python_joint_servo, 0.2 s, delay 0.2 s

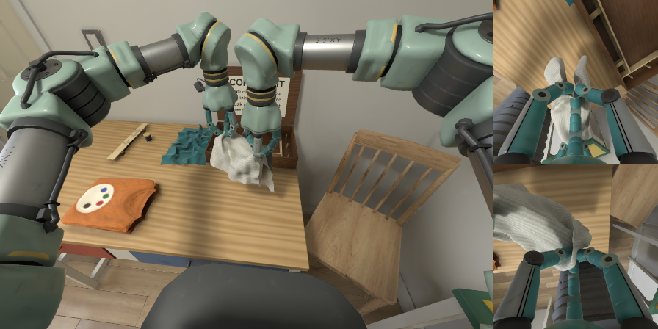R joints 115 8 -100 86 -103 106 -11, 493 14 241, 6 -5 -100, -60 -80 0, 5, tips 0 -14 145, 6 4 144, -11 2 145. L joints 105 24 -90 77 -118 117 7, 580 128 244, 6 -5 -100, 99 -12 7, 5, tips 0 8 146, 10 -6 147, -10 -6 145. Torso joints 313. Base. Camera 110 10 553, 73 8 -68, 11 -99 0
right.servo_j([2.009, 0.136, -1.750, 1.503, -1.791, 1.847, -0.195])
right.gripper.move(0.005)
right.move_thumb(0.000, -0.014, 0.145)
right.move_index(0.006, 0.004, 0.144)
right.move_middle(-0.011, 0.002, 0.145)
left.servo_j([1.841, 0.425, -1.565, 1.337, -2.067, 2.043, 0.118])
left.gripper.move(0.005)
left.move_thumb(0.000, 0.008, 0.146)
left.move_index(0.010, -0.006, 0.147)
left.move_middle(-0.010, -0.006, 0.145)
torso.move(0.313)
base.move(0.000, 0.000, 0.000)

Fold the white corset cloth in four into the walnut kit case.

right.servo_j([2.025, 0.241, -1.803, 1.497, -1.795, 1.794, -0.633])
right.gripper.move(0.000)
right.move_thumb(0.000, -0.002, 0.139)
right.move_index(-0.009, -0.005, 0.134)
right.move_middle(0.008, -0.005, 0.134)
left.servo_j([1.810, 0.389, -1.491, 1.395, -2.166, 2.092, 0.531])
left.gripper.move(0.004)
left.move_thumb(0.000, -0.007, 0.137)
left.move_index(-0.012, 0.007, 0.132)
left.move_middle(0.007, 0.004, 0.134)
